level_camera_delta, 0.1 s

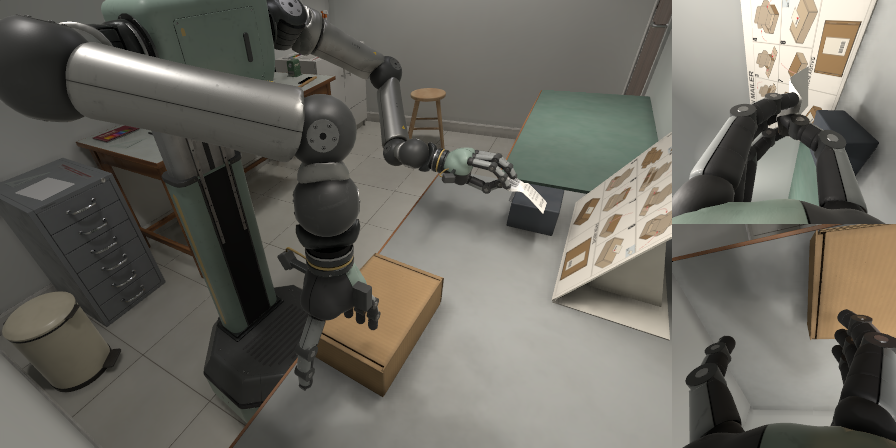R -39 449 331, -4 100 -7, 58 8 81, 118, tips 0 -69 145, 23 67 146, 0 67 146, -23 67 146. L 364 437 750, 84 10 -53, -8 100 5, 0, tips 0 4 143, 23 6 142, 0 -9 146, -23 1 145. Base. Camera 1388, -5 58 81, 100 9 0

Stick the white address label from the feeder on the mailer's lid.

R509500516500500500501t500500500i500500501m500500500r500500500 L500500500t500490495i500500500m500521489r500500500 B502485500
